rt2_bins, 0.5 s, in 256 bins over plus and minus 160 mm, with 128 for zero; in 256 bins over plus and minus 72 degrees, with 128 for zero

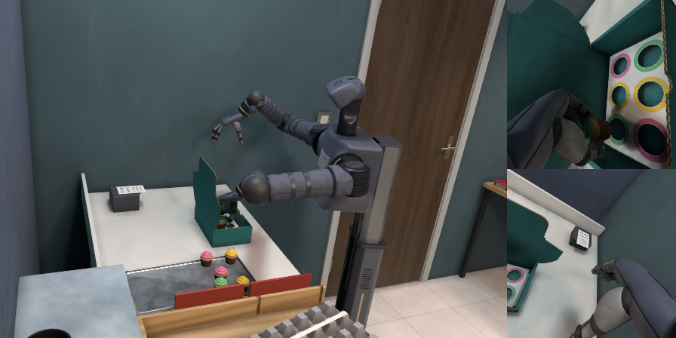R 466 -308 316, 0 0 -100, 100 0 0, 96, tips 15 -12 123, 21 106 124, 4 106 125, -13 107 122, -28 104 102. L 482 -10 80, 20 36 -91, -87 49 0, 22, tips 15 -20 124, 15 -71 125, 6 -43 68, -10 -41 61, -21 -40 55. Base. Camera 567 1614 932, -11 -93 -36, -99 8 10

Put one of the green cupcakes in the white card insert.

0 128 128 128 128 128 128 0 128 128 128 128 128 128 128 128 128 128 128 128 128 128 128 128 127 126 128 128 128 237 128 128 128 128 128 128 128 128 128 128 128 128 128 128 128 128 128 128
